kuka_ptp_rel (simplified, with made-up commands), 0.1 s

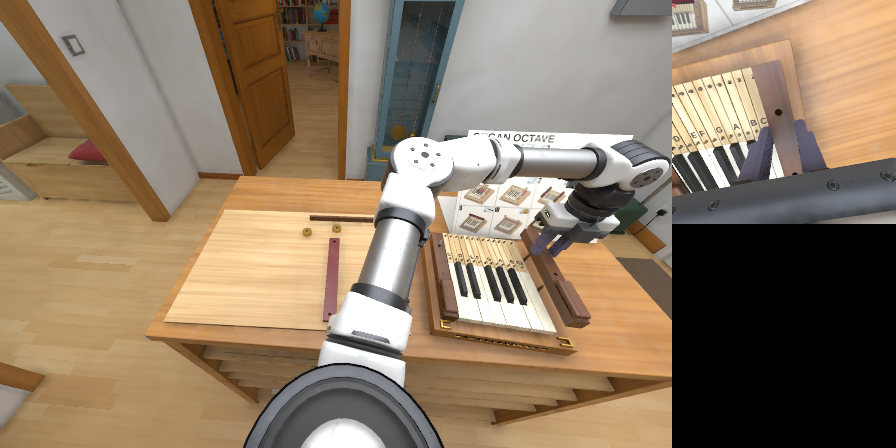R joints 10 106 96 78 73 88 -82, 634 -451 1016, 0 0 -100, -8 -100 0, 27. Torso joints 666. Base. Camera 251 5 1459, 70 5 -71, 7 -100 0

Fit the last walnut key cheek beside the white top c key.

PTP_REL {A1 -0.04, A2 -0.21, A3 0.17, A4 0.22, A5 0.17, A6 -0.27, A7 -0.13}
GRIP(0.0)
